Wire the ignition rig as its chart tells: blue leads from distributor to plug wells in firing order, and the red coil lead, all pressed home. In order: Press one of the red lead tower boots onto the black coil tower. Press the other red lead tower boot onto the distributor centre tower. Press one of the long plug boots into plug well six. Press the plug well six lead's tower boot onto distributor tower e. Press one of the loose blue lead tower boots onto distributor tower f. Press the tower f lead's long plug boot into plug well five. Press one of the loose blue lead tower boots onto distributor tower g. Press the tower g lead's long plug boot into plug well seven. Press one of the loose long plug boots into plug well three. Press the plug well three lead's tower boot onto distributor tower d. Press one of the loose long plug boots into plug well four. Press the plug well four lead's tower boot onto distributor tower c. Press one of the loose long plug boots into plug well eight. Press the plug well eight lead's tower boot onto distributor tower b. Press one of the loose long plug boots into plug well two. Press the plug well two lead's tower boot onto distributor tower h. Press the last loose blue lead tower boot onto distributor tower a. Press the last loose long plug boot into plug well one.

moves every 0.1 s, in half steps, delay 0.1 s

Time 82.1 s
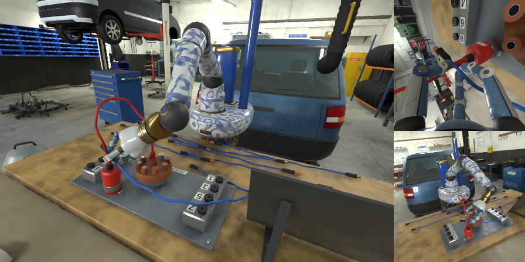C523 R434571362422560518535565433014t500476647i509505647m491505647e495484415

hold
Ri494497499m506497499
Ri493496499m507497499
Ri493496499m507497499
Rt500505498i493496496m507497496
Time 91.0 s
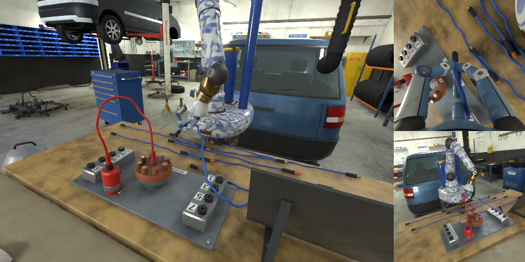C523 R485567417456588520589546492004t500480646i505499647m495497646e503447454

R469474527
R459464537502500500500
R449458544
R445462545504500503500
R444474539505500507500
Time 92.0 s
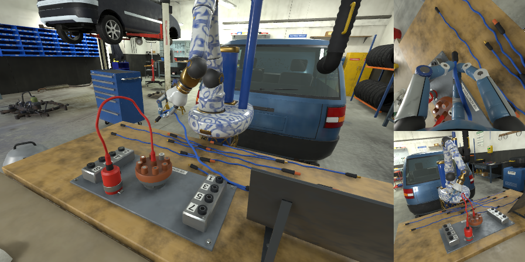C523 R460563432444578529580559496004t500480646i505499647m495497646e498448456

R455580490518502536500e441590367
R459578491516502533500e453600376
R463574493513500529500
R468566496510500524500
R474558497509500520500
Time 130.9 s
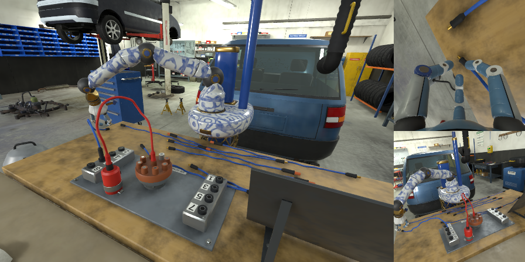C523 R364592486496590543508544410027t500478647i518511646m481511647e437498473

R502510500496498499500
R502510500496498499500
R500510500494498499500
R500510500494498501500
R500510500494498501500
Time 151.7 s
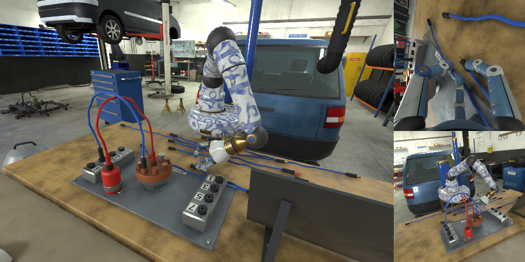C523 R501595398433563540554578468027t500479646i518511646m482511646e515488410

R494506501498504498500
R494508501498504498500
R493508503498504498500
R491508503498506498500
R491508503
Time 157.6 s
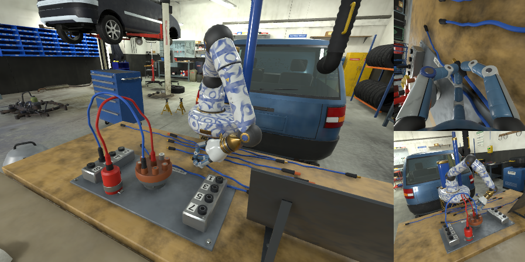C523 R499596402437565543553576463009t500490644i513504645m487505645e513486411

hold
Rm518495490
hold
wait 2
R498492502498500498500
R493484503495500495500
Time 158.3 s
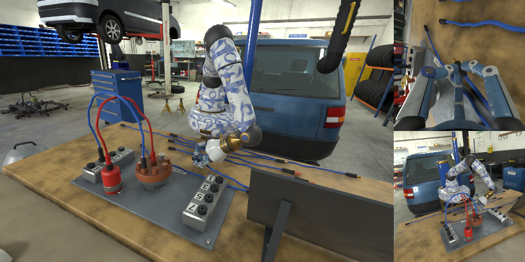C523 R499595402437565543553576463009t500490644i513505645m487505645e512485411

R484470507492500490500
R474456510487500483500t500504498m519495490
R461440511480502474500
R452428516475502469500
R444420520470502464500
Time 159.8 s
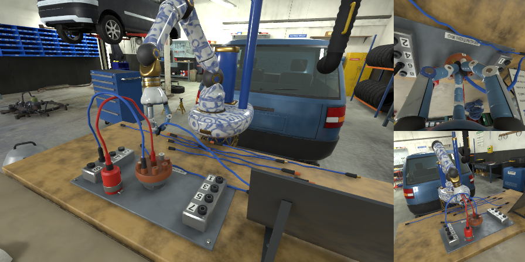C523 R457561394518596478574472439009t500490644i513505645m487506645e468456470

R431508445471502460500t500503499
R450512448475502467500
R470518452480502474500
R496520457487502483500
R513522462492500490500i481498490
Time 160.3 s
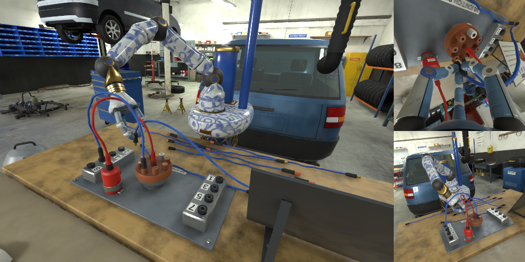C523 R443563380543580458561440448009t500490644i514504645m488506645e448477471

R522522467
R523518476i480499490
R517512485
R510508492500502500500
R505504495
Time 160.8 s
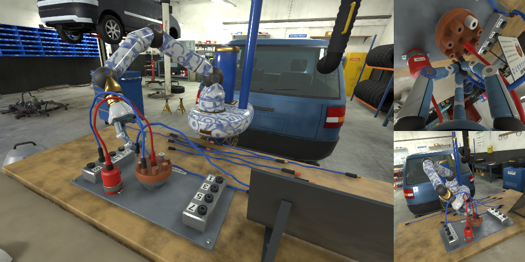C523 R448568373545578456559437450009t500490644i514504645m488506645e447480467

hold
Rm517493490
Ri479499490
Rt500502499
hold
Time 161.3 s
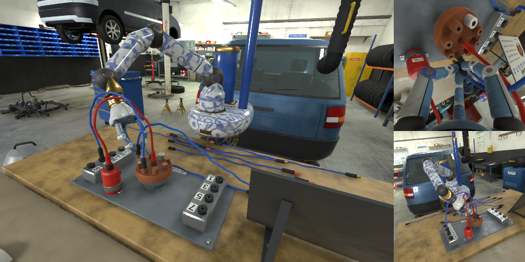C523 R448568373545578456559437449009t500490644i514504645m488506645e447480467

Rm518492489
Ri479499489
Ri479500489
hold
Rt501502499
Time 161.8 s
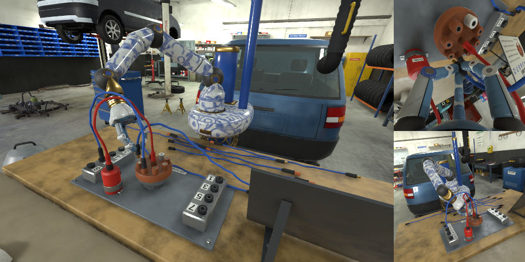C523 R448568373545578456559437449009t500490644i513505645m488505645e447480467

Rt501502499
Rt501502499m518493490
Rt501502499
Rt501502499
Rt501502499
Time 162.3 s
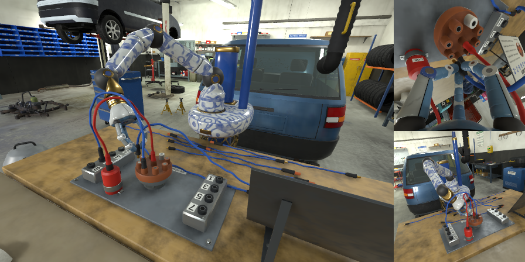C523 R448568373545578456559437449009t500490644i513505645m488505645e447480467

Rt501502499i479500489
R500500500504500499500t501502499
R500504498509500497500t501502499
R499508496513500496500t501502499
R499510494517500495500t501502499
R501510494515500495500t501502499
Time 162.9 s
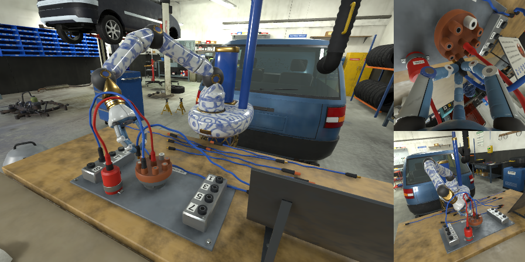C523 R448570372547580463557440444009t500490644i513505645m488505645e448481462

Rt501501499
Rt501501499
Rt501502499m518494490
Rt501502500i479499489
Rt501502500
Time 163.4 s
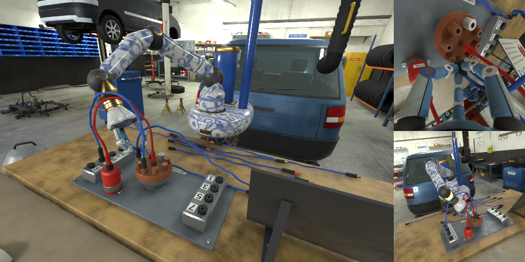C523 R448571372548580465556441442009t500490644i513505645m487505645e448482460

Rt501502499
Rt501502499
Rt501501499
Rt501501499
hold
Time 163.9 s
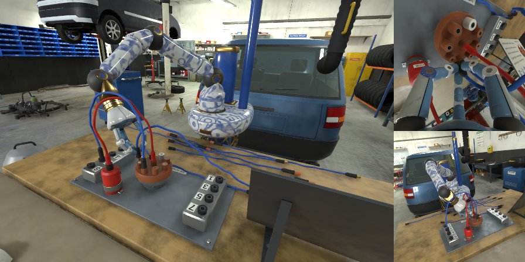C523 R448571372548580465556441442009t500490644i513505645m487505645e448482460

Rt501502500
Rt501501500
Rt501501500
Rt501501499i478499488
Rt501502499
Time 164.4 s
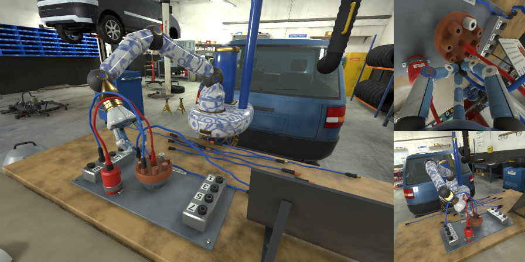C523 R448571372548580465556441442009t500490644i513505645m487505645e448482460

Rt501501499i479499489
Rt501501500m518495490
R498502500t501501500
R496506499t501501500
R499508496t501501499
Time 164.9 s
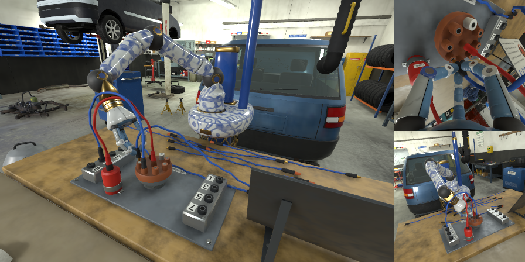C523 R448571372548580465556441442009t500489644i513505645m487505645e447483460

R501506494t501501499
R503506494t501501499
R503508494t501501500
R502508498500500502500t501501500
R502510500497500504500t501501500
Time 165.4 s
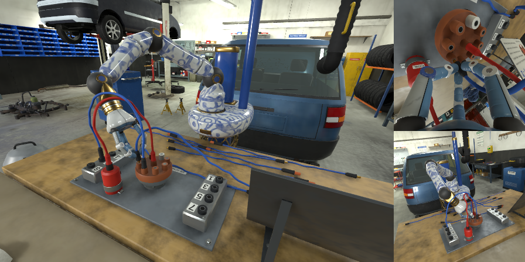C523 R448573371548581465557441442009t500490644i513505645m487505645e447484458

R502512502t501501499
R500514500500500502500t501501499
R500514500500500502500t501501500i479497489m518495490
R502514500t501500500
R500500498t501500501
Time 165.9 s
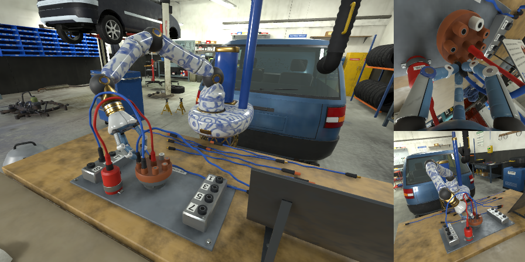C523 R449575371546581464558441444009t500491643i513506645m488506644e447484459

Rt501500501
Rt501500500m519494490
Rt501501499m519495490
Rt501501499
Rt501501500
Ri489497495m510498496
Rt500501500i499500500m501500500
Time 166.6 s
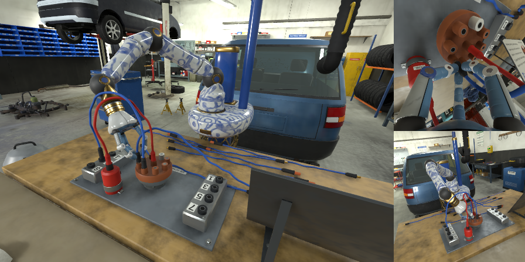C523 R449574371546581464558442443010t500490644i514505645m488505644e447484459

R500498498t500499500i501501500m499500500
R503496496m499500500
R505494495
R507492495
R505492495i498501499
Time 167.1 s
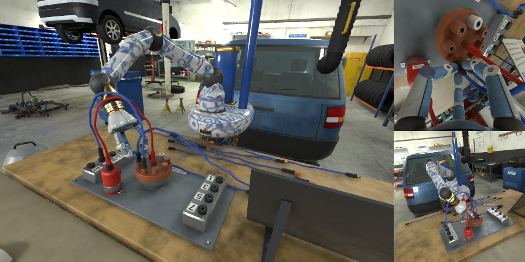C523 R449573371546581464558442443014t500487645i516506645m486505645e448483459

Rt500502499
Rt500503498i497501499
R502498498t500504498
Ri496501499
Rt500498501i501504501m502502502
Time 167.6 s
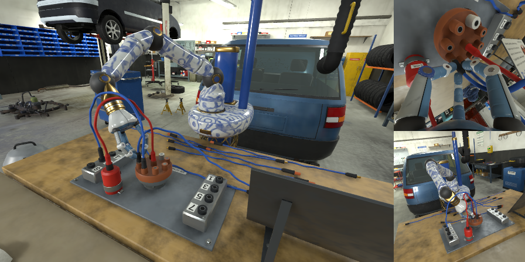C523 R449573370546581464558442443015t500486645i516506645m486505645e448483459

hold
Rt500498501m503500501
Rm505498500
hold
Rt500505498i495497498m506497497
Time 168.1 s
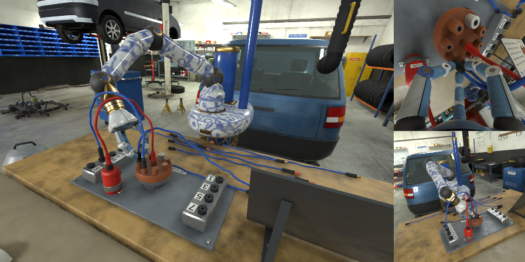C523 R449573370546581464558442443017t500483646i517510646m489506647e448483459

Rt500507497i493496497m507496495
Rt500508497i492495497m507495495
Rt500508497i492495496m508495495
Rt500508497i491494496m509494495
Rt500509496i490494495m510494494
Rt500510495i489493494m511493493
Rt500511495i488492494m512493493
Ri487492493m513492492
Rt500512494i486491492m514491491
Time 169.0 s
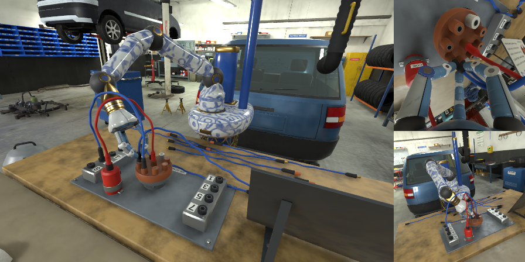C523 R449573370546581464558442443013t500485646i515509646m491505646e448483459

hold
R500504498501500496500t500514493i485490491m516491490
R496510499500500488500t500515493i484489490m516490489
R494516499501500486500t500515492i483488489m517490488
R496520499500500488500t500515492i481487488m518488487
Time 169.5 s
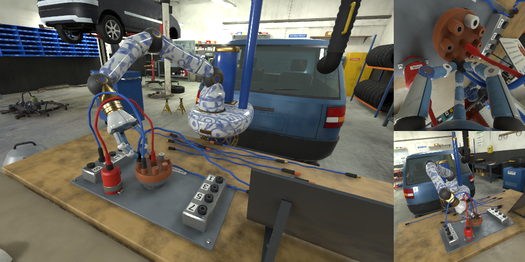C523 R449573370551578464554438443012t500486645i515509646m491506646e446486458

R500524498t500515492i480486487
R500528498i478484486m519486486
R500526498500500498500t500515492i478483485m520485485
Rt500516492i476484485m522485483
Rt500516492i476483484m523484482
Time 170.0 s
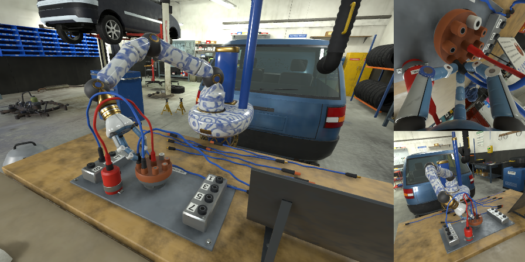C523 R448575370554576464552436443012t500489644i515512646m492508645e444490458

Rt500516491i475482482m524483481
R503518496t500516491i474481482m524482480
R503516496t500508496i486490493m513490492
R503514496t500499500i499500500m500499500
R503510496i501500500m499500500
R502506498t500498500i501500500m499500500
R502498500t500497501m499500500
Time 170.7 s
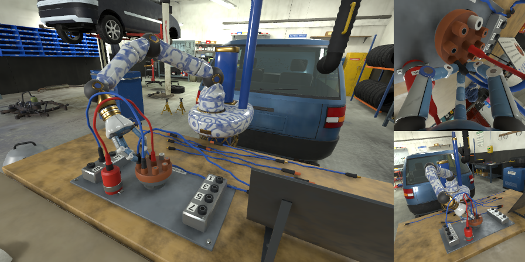C523 R448576370554576464552436443015t500489643i517514647m491509646e444490458

R500494500t500496501i501500500m498501500
R500494500t500495501i502501499m497502499
Rm498501500
R498498502i500500499
R493496505t500498501i499498501m495501501
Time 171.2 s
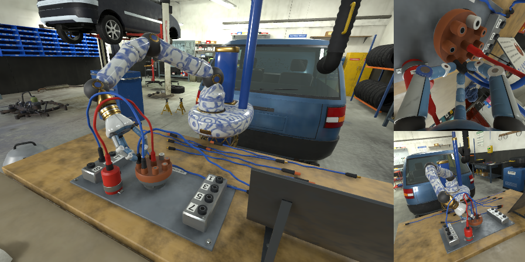C523 R449575370554576464552436443022t500483644i519515646m488511646e445489458

R484492509t500497502i499497501m495501501
R477486516t500497502m495501500
R475478526502502498500m497500500
R482472533507508497500t500498501i500499500
R501470539512516492500
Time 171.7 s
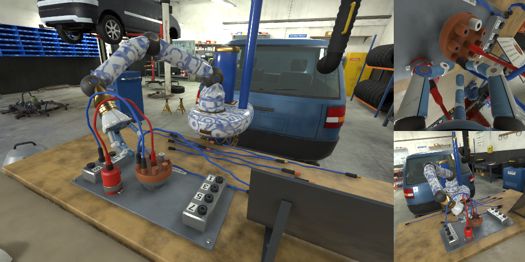C523 R444571375554576464551437442026t500480646i518512647m482511646e445486462

R526470545519524487500
R554472550526532482500t500499500
R580474551533540477500
R600478553537544474500m499500500
R608480554539546473500
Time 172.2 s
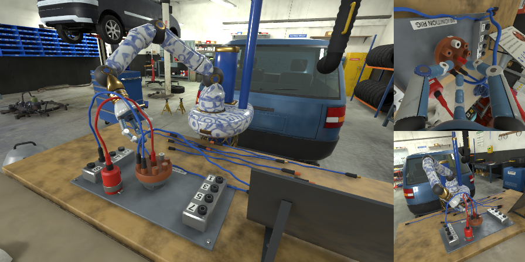C523 R457564387555576465521446418027t500478647i519511647m482511646e454469471

R612480555539546473500
R612480555539548473500
R612482555541548473500
R612482555541546473500
R611484548541546473500
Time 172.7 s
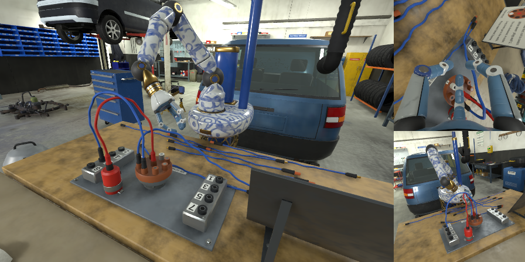C523 R486559401558574466471480406028t500478647i519511647m481511647e473452476

R608486542541546473500
R605496525541546473500
R597508501543546473500
R588522473543546473500
R581536447543546475500
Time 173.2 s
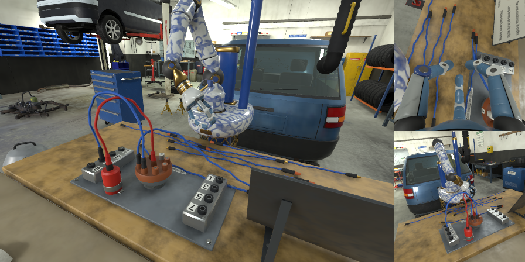C523 R513558407561573468434524429028t500478647i519511647m481511647e485447472

R578544429543546475500
R574550418543546475500
R573554412543546475500
R571554409543546477500
R569554413540544479500
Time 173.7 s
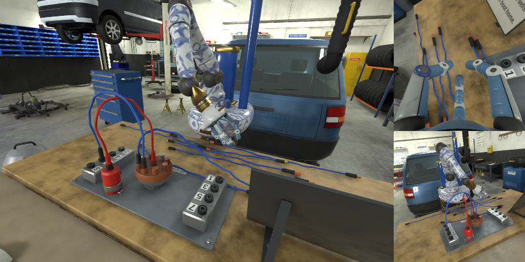C523 R533572387565570471424561477028t500478647i519511647m481511647e476462446

R566556418538542480500
R557558429536538482500
R547558443529530487500
R532554459518522491500
R519548475509514494500
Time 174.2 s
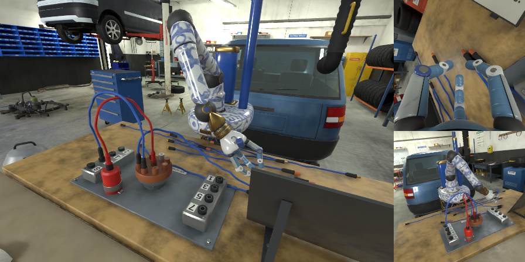C523 R547587369567569472435572523028t500478647i519511647m481511647e480478425

R509536485505508497500
R505524495
R502514498
hold
hold
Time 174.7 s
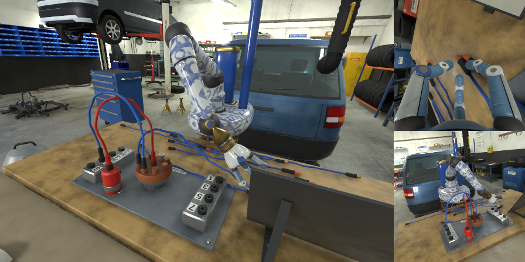C523 R549594367567569471437573528028t500478647i519511647m481511647e478484422

hold
R511502498500500502500
R523506494501500504500
R541510489504502509500
R553510485504504511500
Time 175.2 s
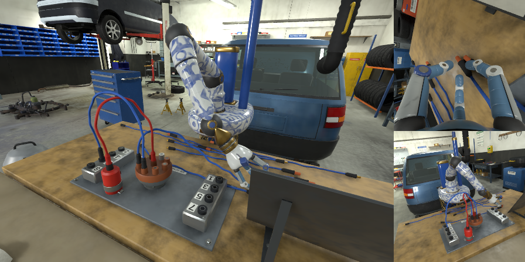C523 R552595366565570471436571529028t500478647i519511647m481511647e483485419

R558510484504504511500
R555510486506504511500
R545508488504502511500
R534506492503502507500
R515502495
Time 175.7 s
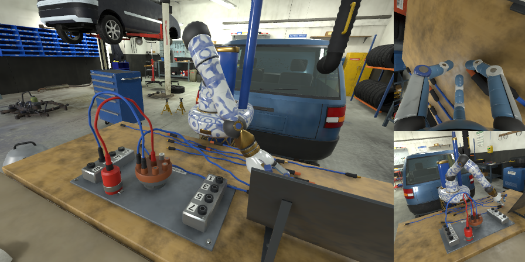C523 R566598362557577473430563534028t500478647i519511647m481511647e498484414

hold
hold
hold
R500500500500500502500
R500502500
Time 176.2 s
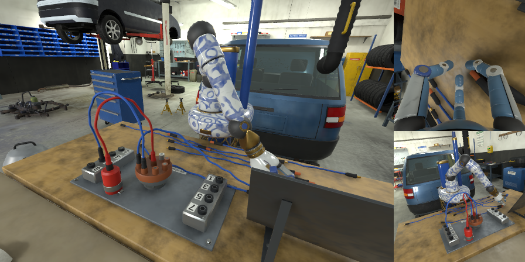C523 R567599361556578473430563535028t500478647i519511647m481511647e499484414

R502504500
R502506500
R500508500
R500510500
R500510500
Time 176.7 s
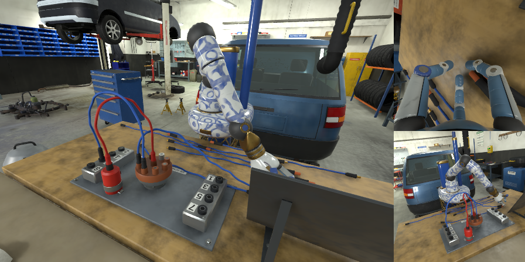C523 R567601361556578473430562534028t500478647i519511647m481511647e498486413

R500510498
R500510498
R500500500i501500500
hold
hold
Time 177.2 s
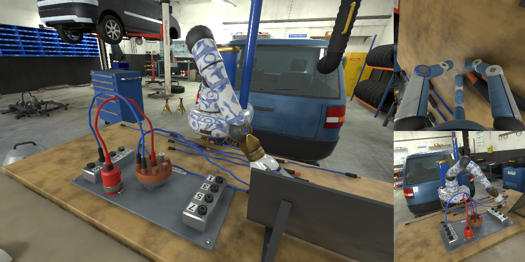C523 R567602361556578473430562534028t500478647i519510646m481511646e498487413

hold
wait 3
R496500497
R491500494
R486500499498500500500
R484500507
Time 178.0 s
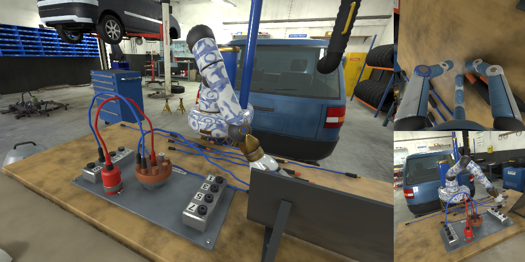C523 R565602361556578472430563534028t500478647i519510646m481511646e497487413

R480500511
R479500513
R477500514
R473500513
R471502513
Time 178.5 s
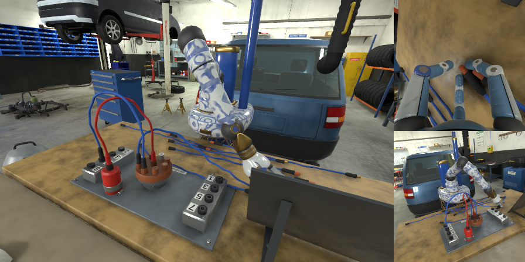C523 R560602364556578472430563534028t500478647i519510646m481511646e489487415

R471502513
R474500511
R476500510
R482500509
R486500508i499502501m500502501
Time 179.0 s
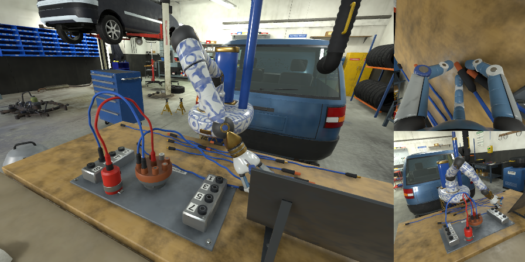C523 R553602367556578472430563534028t500478647i519510646m481510646e484486418

hold
Rm501502501
hold
hold
R503500505i499503500
R506500509m500503500
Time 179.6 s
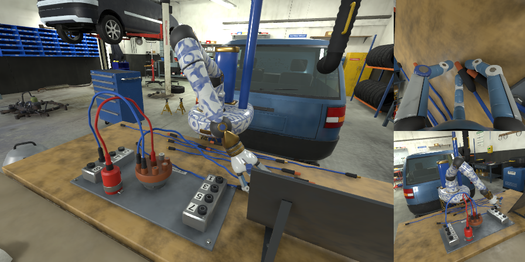C523 R552602368556578472430563534027t500478647i519510647m481510647e483486418

R510500514i499503499
R511500518
R512502524
R510502524
R503500519
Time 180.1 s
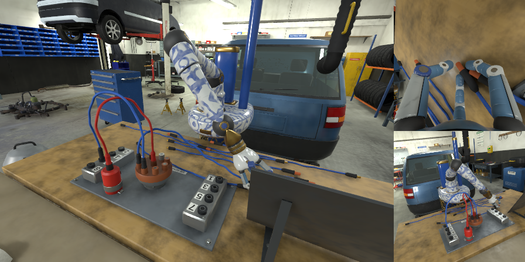C523 R555602373556578473430563534027t500478647i519512646m483511646e473493420

R496500513m498502501
R490500508m497501501
R489500504i500501501
R492500501i500500501
hold
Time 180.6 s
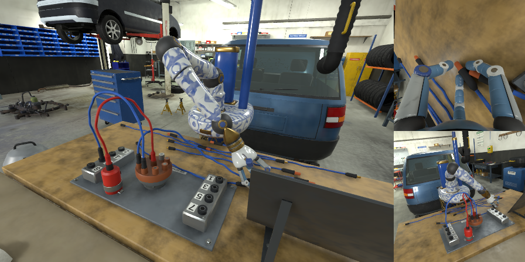C523 R554601375556578473430563534028t500478647i518512646m481511647e470494422

hold
hold
R502502498t500506500i496497500m505498500
R502504498t500511500i491494500m510495500
Rt500502499i497498498m504498498
Rt500501497i495497496m506498496
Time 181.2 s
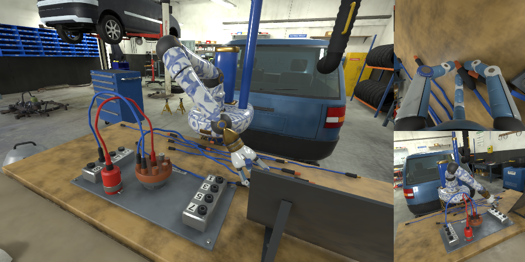C523 R554602375556578473430563534016t500486647i515508647m484508647e470494422

Rt500502496i492496494m508497494
hold
Rt500504499i491497496m508497496
hold
Rm508498497
